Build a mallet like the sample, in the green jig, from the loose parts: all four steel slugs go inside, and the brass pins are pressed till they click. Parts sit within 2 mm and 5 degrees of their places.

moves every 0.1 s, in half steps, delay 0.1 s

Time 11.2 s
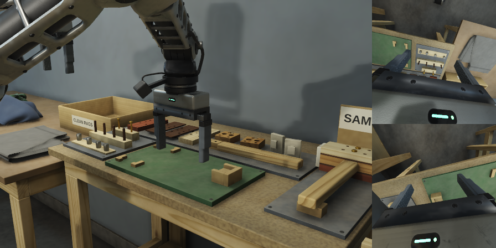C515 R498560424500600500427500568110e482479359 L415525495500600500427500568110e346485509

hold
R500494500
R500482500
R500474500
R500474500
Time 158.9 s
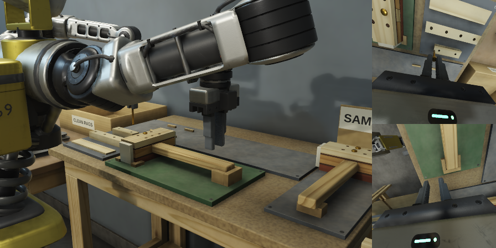C515 R516560433500600500569500573024e528497362 L460557526500600500426500567010e391493543

L548480399e575470472
L549486397e578476466
L549492397
L543500410
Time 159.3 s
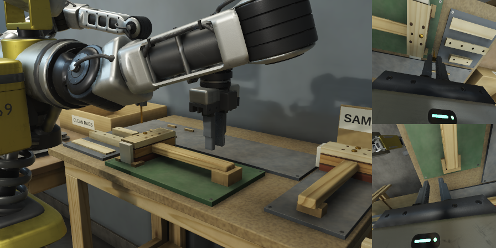C515 R516560433500600500569500573024e528497362 L470552504500600500426499567010e407486536

L533508431
L519510456
hold
hold
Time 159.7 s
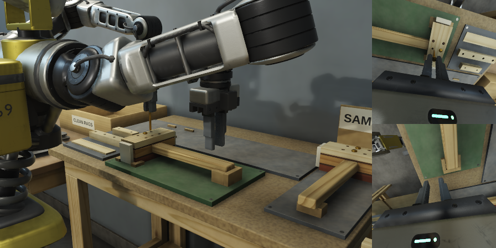C515 R516560433500600500569500573024e528497362 L477553489500600500426500567010e419485530

hold
L500500500
L502502501
L504506502
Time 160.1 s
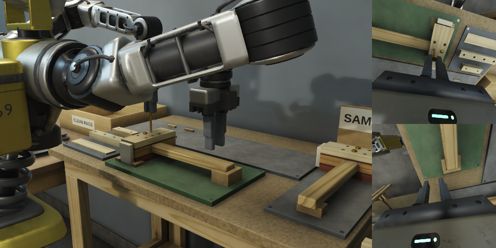C515 R516560433500600500569500573024e528497362 L477553488500600500426500567010e419485530

L504512502
L502516501
L502514501
L500512500
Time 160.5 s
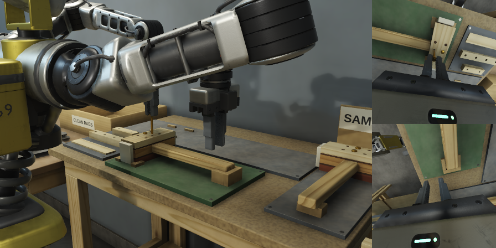C515 R516560433500600500569500573024e528497362 L478555489500600500426500567010e420486530

L500510500
L500508500
hold
L500500500
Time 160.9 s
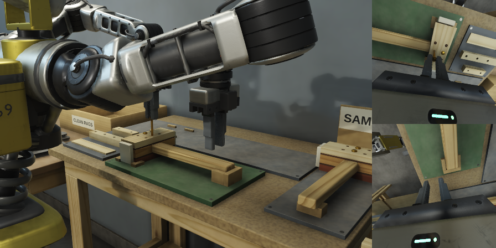C515 R516560433500600500569500573024e528497362 L478557489500600500426500567010e421487530

hold
L500500500
L500508500
L500518500
L498520499
L498518499e503500499
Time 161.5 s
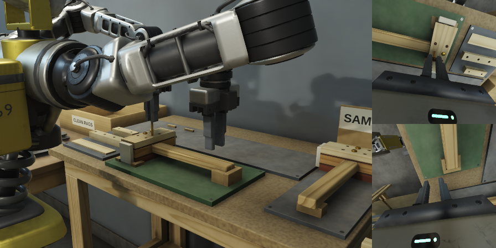C515 R516560433500600500569500573024e528497362 L478559489500600500426500567010e421488530

L500516500
L500512500
L500510500
hold
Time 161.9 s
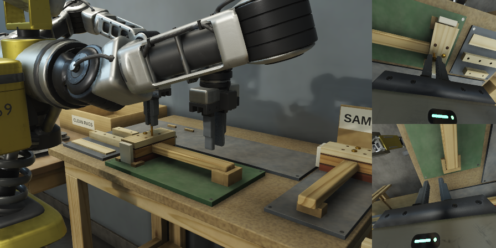C515 R516560433500600500569499573024e528497362 L478562489500600500426500567010e422488530

hold
L500506500500500500515
hold
hold
hold
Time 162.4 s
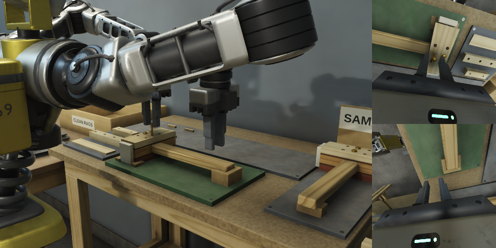C515 R516560433500600500569500573024e528497362 L478563489500600500426500567025e422489530

L500498500
L500486500
L500476500
L500480500
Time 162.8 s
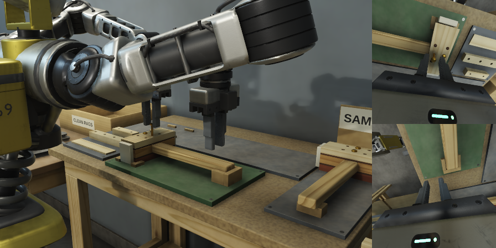C515 R516560433500600500569500573024e528497362 L478562489500600500426500567025e422488530

hold
hold
hold
L500500500500500500475
hold
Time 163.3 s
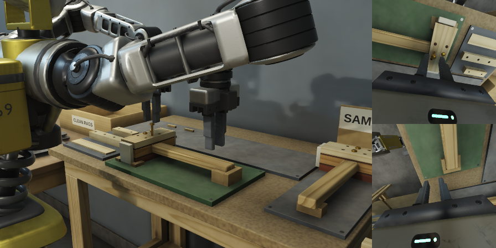C515 R516560433500600500569500573024e528497362 L478559489500600500426500567025e421487530

hold
hold
L500506500
L501516503
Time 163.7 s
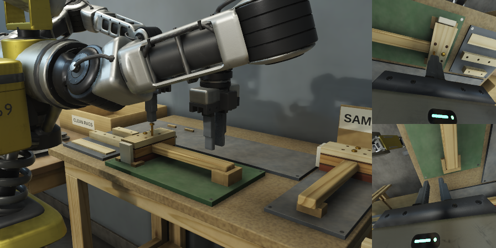C515 R516560433500600500569500573024e528497362 L478559489500600500426500567000e421487530

L501524503
L500526500
L500530500
L497536501
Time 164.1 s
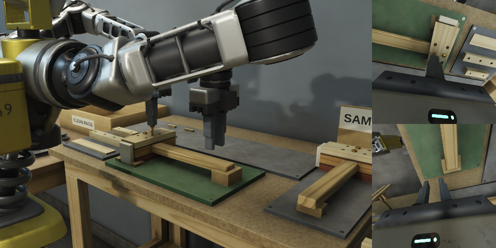C515 R516560433500600500569499573024e528497362 L478562489501600500426500567000e422489530

L497544501
L500544500
L500540500
L500540500
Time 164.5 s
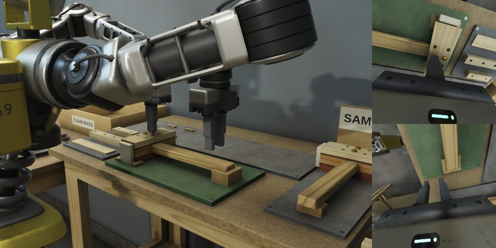C515 R516560433500600500569500573024e528497362 L478567489500600501426500567000e423491531

L501536498
hold
hold
L501498498497500501540
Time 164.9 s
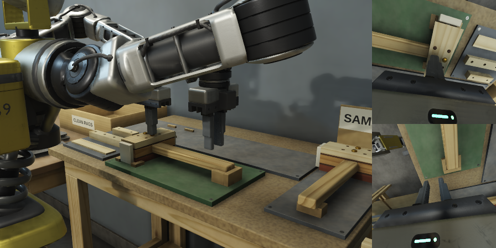C515 R516560433500600501569499573024e528497362 L478568489501600501426500567000e423492531

L497466501e488478497
L489444510500500500500
L474438523
L458436538
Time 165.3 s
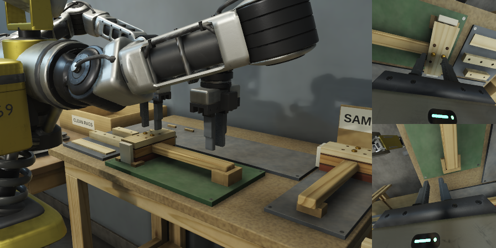C515 R516560433500600500569500573024e528497362 L477562490500600500426500567040e420488531

L448430549
L453438544
L463458531
L481480517
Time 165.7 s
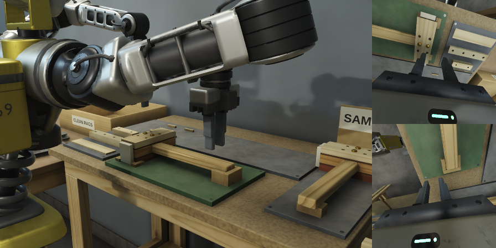C515 R516560433500600500569499573024e528497362 L467549499501600500426500567040e406484535

hold
hold
hold
hold
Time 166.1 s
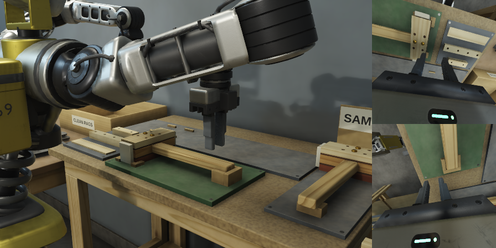C515 R516560433500600500569500573024e528497362 L465546501500600500426500567040e402483536

hold
hold
hold
hold
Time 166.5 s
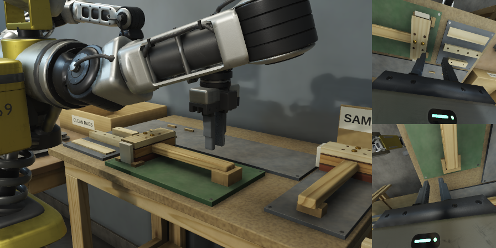C515 R516560433500600500569500573024e528497362 L465546501500600500426500567040e403483536

hold
hold
hold
